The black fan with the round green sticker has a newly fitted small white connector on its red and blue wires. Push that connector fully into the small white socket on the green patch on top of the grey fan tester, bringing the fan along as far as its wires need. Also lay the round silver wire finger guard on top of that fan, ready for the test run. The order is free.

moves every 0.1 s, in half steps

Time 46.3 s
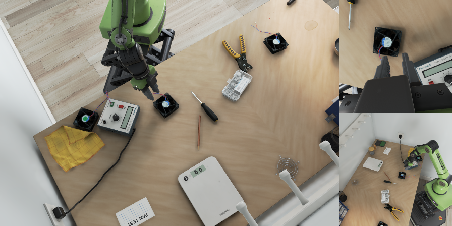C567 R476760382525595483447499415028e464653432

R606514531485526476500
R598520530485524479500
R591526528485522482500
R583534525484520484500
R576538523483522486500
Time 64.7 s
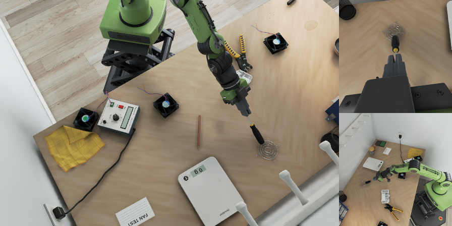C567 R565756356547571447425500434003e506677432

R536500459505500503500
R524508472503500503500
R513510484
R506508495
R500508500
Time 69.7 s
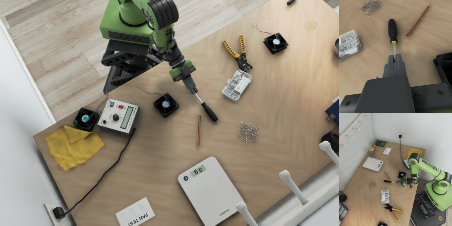C567 R518778393548557433419500442003e489683416

R497522503
R497518503e474524478
R497516503e476522481
R497512500501500502521e480518485
R497506500e489510493
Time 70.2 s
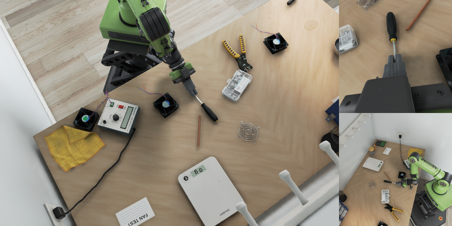C567 R518783393548557433419500442003e482689410

Re496502498
hold
hold
hold
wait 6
R500478500e534466529
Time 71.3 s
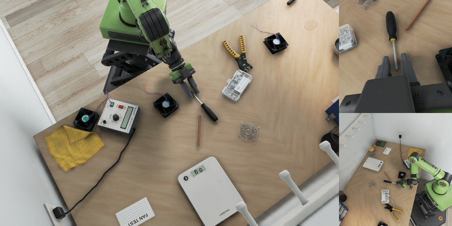C567 R518783393548557433419500442024e481690410

R505456496500498500540e573436559
R514444488501498502540e590422586
R526444478503496503540e578428594
R545452463505492503540e559436586
R561460452509490508540e529450567
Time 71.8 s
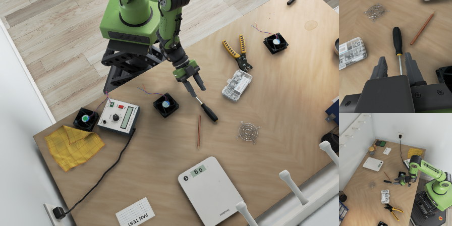C567 R524772388549560437421500439046e499673429

R572470443510488509540e513468541
R574478441510488509534
R572490443509488508500
R569498445506488508500
R567508447506488508500
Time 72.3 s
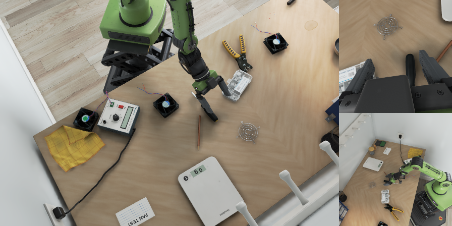C567 R543768373551568447428500430094e502671433

R571512444506490508500
R572514443508490506500
R573514444508490506500
R569512445506488508500
R563512450506490508500
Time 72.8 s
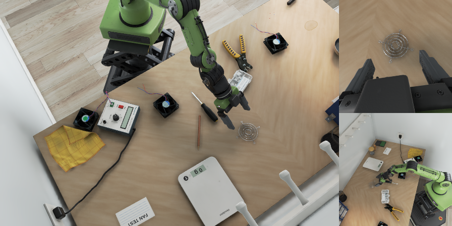C567 R562771358550575457435500424094e506687426

R537508469
R512502490
hold
hold
hold
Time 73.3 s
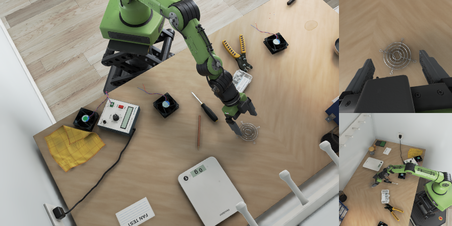C567 R567773354550577460437500422094e506694423

hold
R514516491499488498500
R529532481496480495500
R529540479496480495500
R521534485497484497500
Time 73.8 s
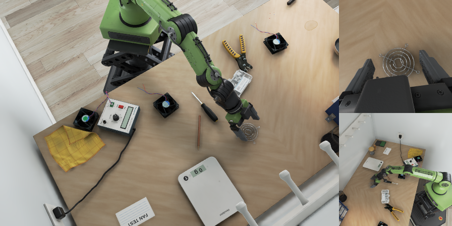C567 R572779351556575465447500415094e504706418

R509530492497490497500
R503526497
R500516500
R498506501
hold
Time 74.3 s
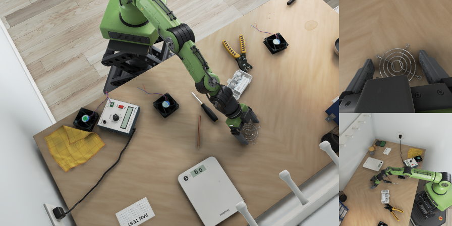C567 R573784350558574466449500414094e502716416

R500498503
R500498503
R500498503500500500475
hold
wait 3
R497498500500500500500
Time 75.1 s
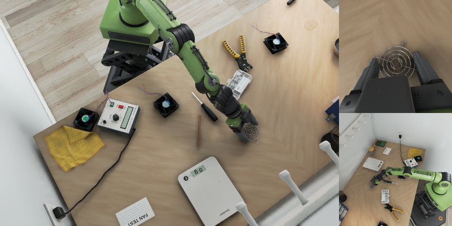C567 R573785350558574466449500414072e502716416

R497498500500500500495
hold
hold
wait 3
R495476504
R491454505
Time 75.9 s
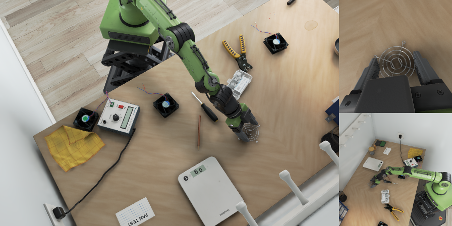C567 R573782350558574466449500414072e502715416

R478438508
R457440507
R431440508500502500500
R408442509
R394444510
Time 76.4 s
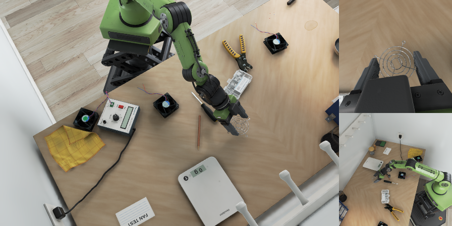C567 R557767352558574465448500415072e499691418

R387448511501502502500
R383458509
R380466512501502502500
R372472512500502500500
R368476513502502499500
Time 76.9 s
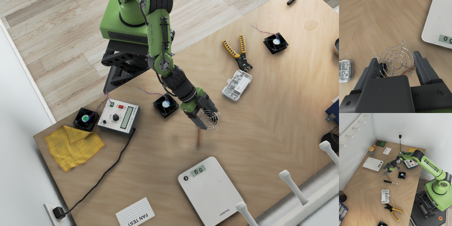C567 R526758355557574463446500416072e485673420

R362480513502502499500
R362482513500502500500
R362484513500502500500
R361486514501502502500
R358490514501502502500e427496490
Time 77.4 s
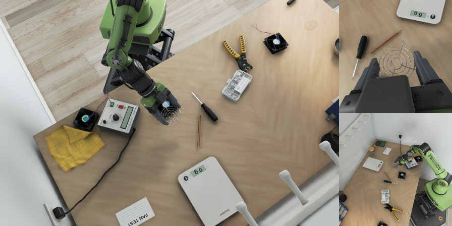C567 R491754358555574462444500417072e466666419

R361492514500502500500
R365496513500502500500
R368500513500504500500
R370502512
R371504514500502500500
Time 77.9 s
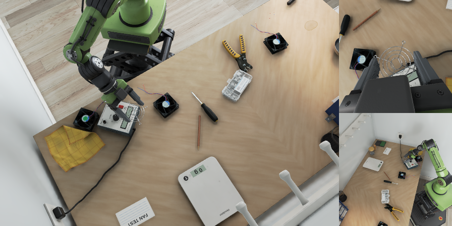C567 R460754361555574461442500419072e446668417

R368504513500502500500e400522508
R369506515500504500500e390522521
R368506513500504500500e388528528
R371508514500504500500e393538531
R381514510e400546533
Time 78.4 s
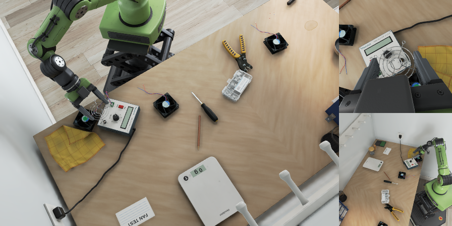C567 R422756365554574460440500420072e418675423

R397524510500504500500e411554530
R424534509e434552521
R450544505
R468552503498500501500
R478552502
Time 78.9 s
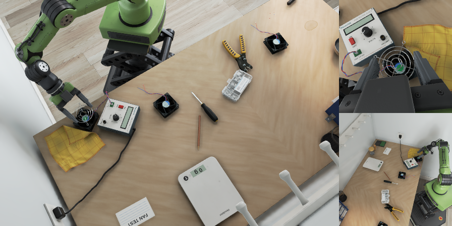C567 R407766366553574459439500421072e402689427

R487534503
hold
hold
hold
hold
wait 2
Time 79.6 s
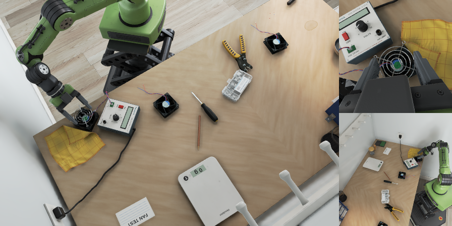C567 R405771366553574459439500421072e400693427

hold
R504498502
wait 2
R503496500
hold
R503506500
R501524502
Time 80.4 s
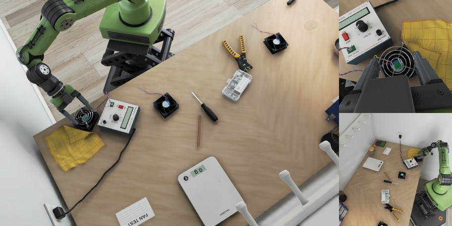C567 R405772366553574459439500421072e401693427

R501534502
R503530500
R503520500
R501512502
hold
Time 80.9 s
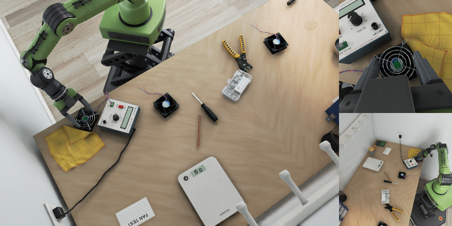C567 R405778366553574459439500421072e400698426

R501500502
hold
hold
R500500503
R498498501500500500512
R497498503
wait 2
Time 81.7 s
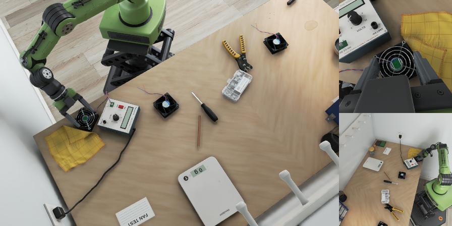C567 R405778367553574459439500421072e399699426

hold
hold
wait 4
R501496502
R501484502
R501468502501500502510
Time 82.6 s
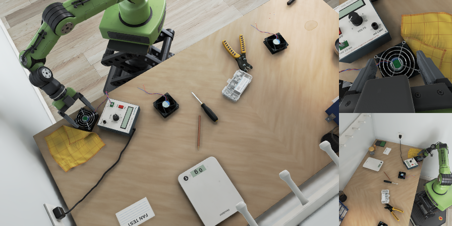C567 R405777367553574459439500421084e399698426

R498454504504500505500
R495444507508500509500
R487434513513500518500
R481426518519498526500
R477424522521498529500
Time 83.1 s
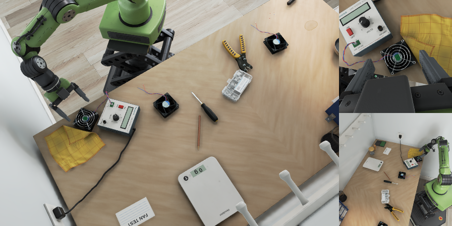C567 R401761370542585468439500421094e406683427

R475428520522500526500
R485454513514500517500
R495482507506500508500
hold
R501498502
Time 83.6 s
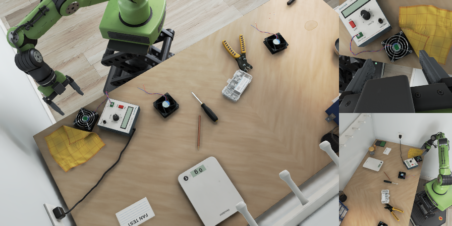C567 R398753372532591475439500421094e412675427

hold
hold
hold
hold
hold
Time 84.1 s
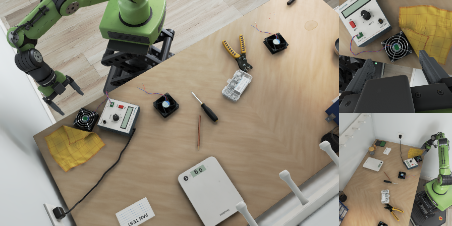C567 R398753372532591475439500421094e412675427

hold
hold
hold
hold
hold
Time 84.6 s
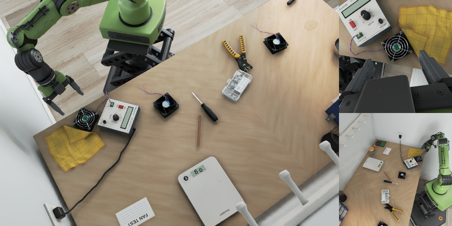C567 R398753372532591475439500421094e412675427

done
